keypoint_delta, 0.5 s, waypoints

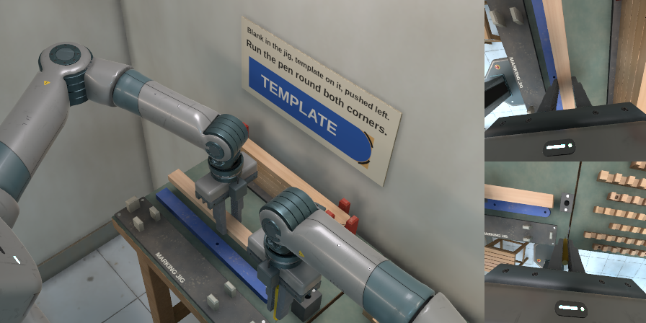R 59 926 529, -2 100 -1, 66 1 -75, 12. L -35 989 774, 1 100 1, 74 -1 67, 33. Base. Camera 1861, 0 72 70, 100 1 0

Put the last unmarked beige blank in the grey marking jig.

R500500500508500492492500509 L413503441473500476521499520 B500500500
